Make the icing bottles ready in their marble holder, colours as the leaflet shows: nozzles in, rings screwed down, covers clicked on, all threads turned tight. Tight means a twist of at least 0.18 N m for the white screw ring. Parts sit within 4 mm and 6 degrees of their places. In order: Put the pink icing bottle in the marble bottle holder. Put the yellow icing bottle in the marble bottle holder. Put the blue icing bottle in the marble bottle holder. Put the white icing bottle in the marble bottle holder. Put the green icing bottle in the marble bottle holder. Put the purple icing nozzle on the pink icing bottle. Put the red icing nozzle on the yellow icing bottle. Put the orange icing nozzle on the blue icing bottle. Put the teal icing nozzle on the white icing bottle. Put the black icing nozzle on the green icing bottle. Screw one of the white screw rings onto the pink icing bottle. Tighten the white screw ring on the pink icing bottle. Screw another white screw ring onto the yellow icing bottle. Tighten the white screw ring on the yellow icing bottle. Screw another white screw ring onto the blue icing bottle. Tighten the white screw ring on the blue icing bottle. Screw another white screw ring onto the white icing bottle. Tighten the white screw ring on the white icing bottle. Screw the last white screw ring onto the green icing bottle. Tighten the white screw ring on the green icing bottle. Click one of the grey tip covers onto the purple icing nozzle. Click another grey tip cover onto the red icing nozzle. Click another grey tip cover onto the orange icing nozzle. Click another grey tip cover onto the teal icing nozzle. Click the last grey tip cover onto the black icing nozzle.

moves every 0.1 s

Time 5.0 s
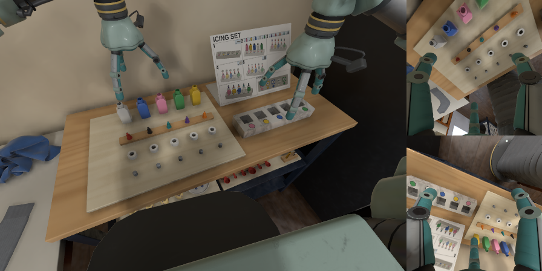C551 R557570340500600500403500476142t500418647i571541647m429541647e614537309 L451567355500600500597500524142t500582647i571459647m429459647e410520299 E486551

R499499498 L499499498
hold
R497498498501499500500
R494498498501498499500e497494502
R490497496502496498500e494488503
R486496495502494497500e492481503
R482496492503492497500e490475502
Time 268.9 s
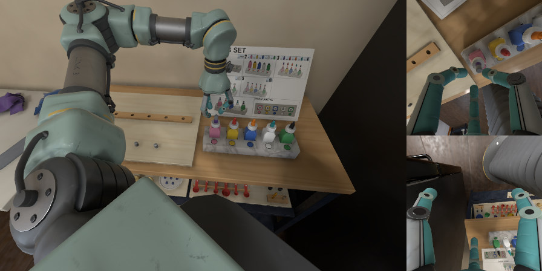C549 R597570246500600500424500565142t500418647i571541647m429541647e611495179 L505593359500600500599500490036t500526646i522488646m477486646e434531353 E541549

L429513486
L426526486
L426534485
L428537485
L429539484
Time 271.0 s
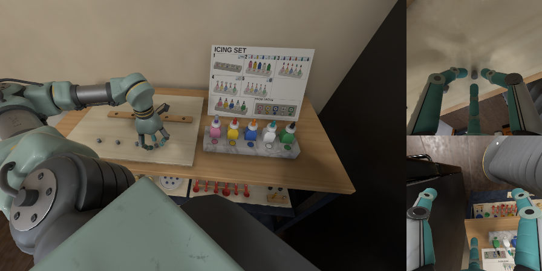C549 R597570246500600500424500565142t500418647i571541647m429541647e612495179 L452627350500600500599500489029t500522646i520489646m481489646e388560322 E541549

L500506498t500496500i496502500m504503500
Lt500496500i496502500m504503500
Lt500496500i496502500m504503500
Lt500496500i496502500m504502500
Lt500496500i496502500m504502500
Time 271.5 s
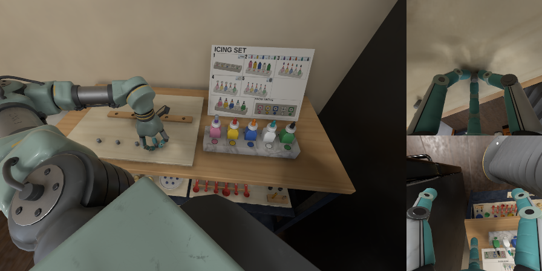C549 R597570246500600500424500565142t500418647i571541647m429541647e612495179 L452629349500600500599500490016t500516646i514492646m486492647e388559323 E541549

L501496499t500496500i496502500m504502500
L508485498t500496500i496503500m504503500
L518473496t500498499i497502498m503502498
L534463495t500493496i490506494m510506494
L547459493t500488493i484509489m516509489
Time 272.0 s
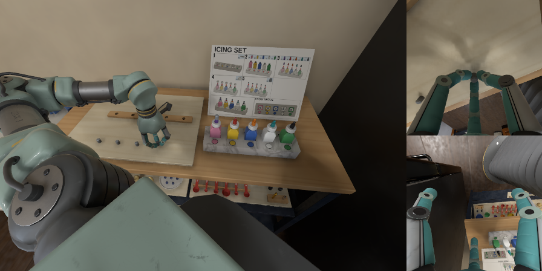C549 R597570246500600500424500565142t500418647i571541647m429541647e612495179 L456623349500600500599500490010t500514646i512493646m489494647e390557326 E541549

L558459492t500487493i483510489m517509489
L563460493
L566462495
L567464497e563462543
L567465500m516507491
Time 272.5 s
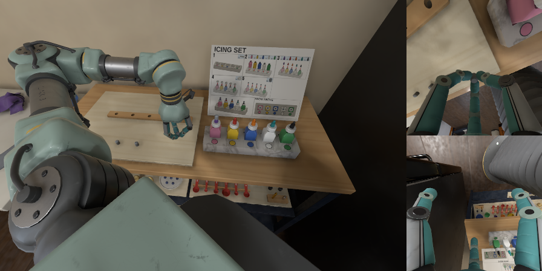C549 R597570246500600500424500565142t500418647i571541647m429541647e612495179 L478609347500600500599500489008t500512646i511493646m490495646e408546342 E541549

L567465503
L566465507
L567465510
L567467514
L567469516
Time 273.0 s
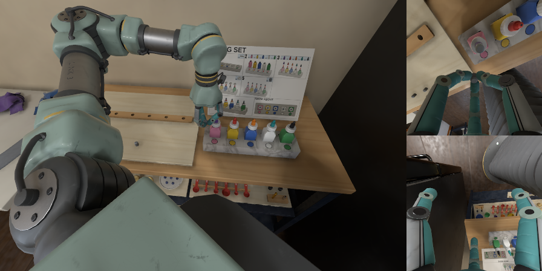C549 R597570246500600500424500565142t500418647i571541647m429541647e612495179 L503597350500600500599500490008t500512646i511493646m490495646e433533353 E541549

L566475518i484510490m517506491
L563483519
L551497515
L536509511
L520512506
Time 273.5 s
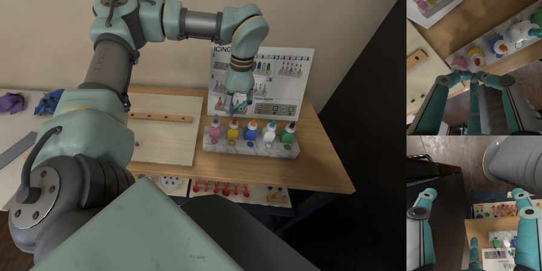C549 R597570246500600500424500565142t500418647i571541647m429541647e611495179 L523591356499600500599501489008t500512646i511494646m490495646e454529356 E541549

L509509503
hold
hold
hold
hold
Lt500485492i481512487m520508488
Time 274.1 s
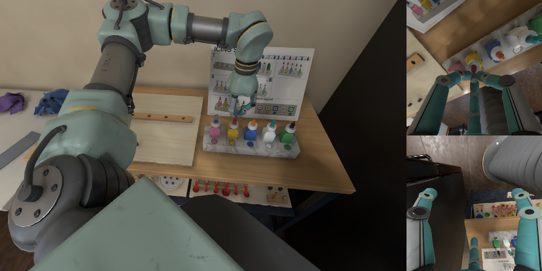C549 R597570246500600500424500565142t500418647i571541647m429541647e611495179 L527594358500600500599500490008t500512646i511494646m490495646e457530356 E541549

L499501499t500479486i473517478m528512479
L498503499t500478486i472517477m528513478
L498506498m528513478
L499507499i471518476
L499507499
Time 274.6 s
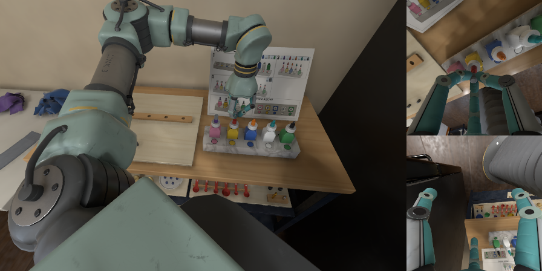C549 R597570246500600500424500565142t500418647i571541647m429541647e611495179 L527596357500600500599500489007t500511645i511494646m491495645e457531356 E541549

L499507499
L499507499
L499507499
L499507499
L499507499
